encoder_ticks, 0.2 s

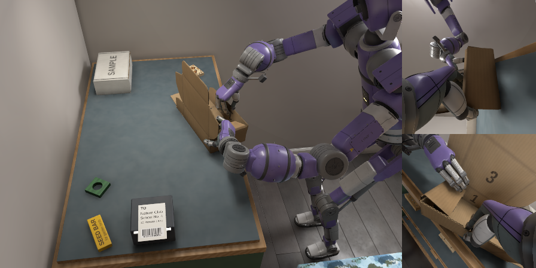R joints 79 29 -50 106 41 -85 37, 546 -55 926, -5 3 -100, 95 32 -4, 0, tips 14 36 123, 20 47 124, 3 49 123, -12 49 121. L joints 73 20 -18 61 100 -82 -130, 631 78 945, 58 -62 -53, 56 77 -29, 46, tips 15 -15 124, 20 -76 125, 4 -76 125, -12 -72 122. Torso joints 417. Base. Camera 772 963 1796, -9 -72 -69, -99 12 0
2948,2381,1474,3254,2513,1080,2474,0,14,36,123,20,47,124,3,49,123,-12,49,121,2881,2272,1845,2737,3188,1120,568,46,15,-15,124,20,-76,125,4,-76,125,-12,-72,122,417,0,0,2048

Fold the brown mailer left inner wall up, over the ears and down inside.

2935,2380,1466,3244,2506,1090,2475,0,21,74,102,19,27,112,5,41,119,-11,44,119,2906,2281,1808,2746,3145,1102,565,46,15,-16,124,20,-76,125,4,-77,125,-12,-72,122,416,0,0,2048
